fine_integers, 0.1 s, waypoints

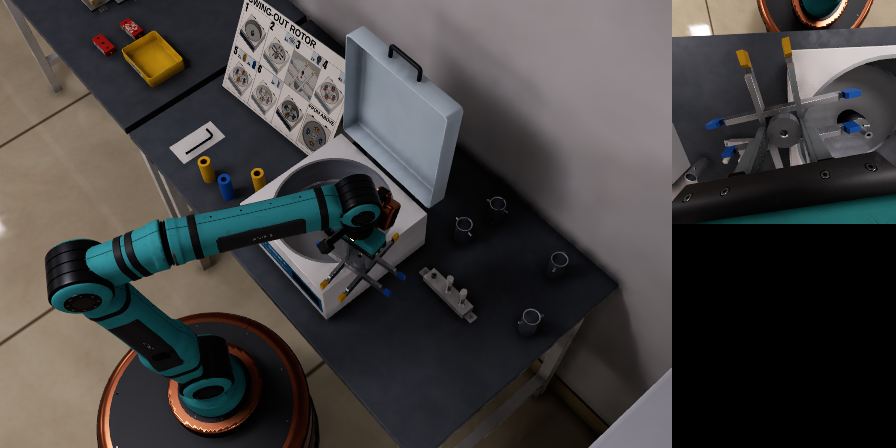R 431 -213 216, -1 0 -100, -10 100 0, 44. Base. Camera -119 -803 1709, 33 39 -86, 71 -70 -5
43076,-21283,21576,1505,-31297,62,4381,0,0,0

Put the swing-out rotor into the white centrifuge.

44210,-13610,21315,139,-31409,46,3375,2,-4,-1
